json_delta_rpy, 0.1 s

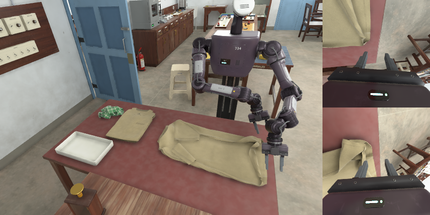R 370 271 110, 33 44 -84, -3 89 45, 50. L 651 324 111, 46 17 -87, -3 98 18, 50. Base. Camera 1441 125 932, -74 -38 -55, -41 91 -7

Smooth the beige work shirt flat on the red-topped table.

{"right": {"position": {"x": 4.7, "y": -18.7, "z": 0.1}, "rotation": {"roll": -1.5, "pitch": -0.1, "yaw": 3.5}}, "left": {"position": {"x": -4.6, "y": -3.1, "z": -1.0}, "rotation": {"roll": 0.4, "pitch": 1.1, "yaw": -3.0}, "grip": 0.50}}
